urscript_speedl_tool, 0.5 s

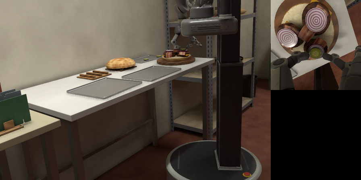R 318 302 2028, 0 100 1, 97 -1 24, 38, tips 0 -32 157, 30 124 158, 0 30 160, -30 120 161. Base. Camera 1252, -2 28 96, 100 8 0

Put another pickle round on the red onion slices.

speedl(in_tool([-0.001, 0.001, -0.027, 0.02, -0.01, 0.02]), a=5)
rq_move(187)
set_thumb([0.000, -0.003, 0.000])
set_index([0.000, 0.000, 0.000])
set_middle([0.000, 0.000, 0.000])
set_ring([0.000, 0.002, 0.000])
set_base([0.000, 0.000, 0.000])
